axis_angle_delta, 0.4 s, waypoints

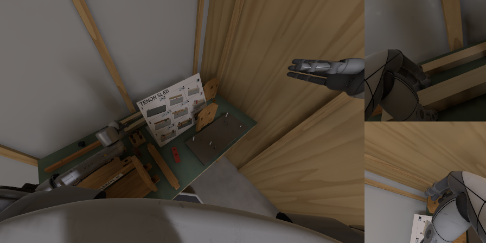R 478 -276 1337, 48 86 -13, 77 -49 -41, 104, tips 9 -10 133, 25 112 135, 7 113 135, -11 113 131. L 506 420 843, 28 -13 -95, -64 -76 -8, 32, tips 14 -20 133, 27 -68 135, 6 -69 135, -11 -70 132. Base. Head 6 53. Camera 126 7 1510, 59 6 -80, 10 -99 0

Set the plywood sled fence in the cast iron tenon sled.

right position: 0.0 0.0 0.0
left position: 0.0 0.0 0.0; gripper: 4.3; thumb: 0.0 -0.1 0.1; index: -0.2 -1.2 0.1; middle: 0.0 -1.1 0.0; ring: 0.0 -1.0 -0.1
base: 0.0 0.0 0.0
